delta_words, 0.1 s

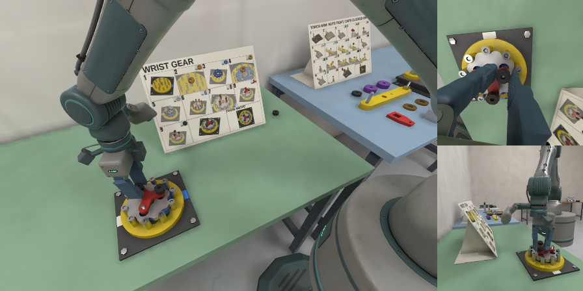R -225 421 306, 0 100 1, -6 -1 100, 26. Camera 499, -2 69 72, 100 4 0

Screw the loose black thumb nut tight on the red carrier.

R near 1 tipnear 1 open 10
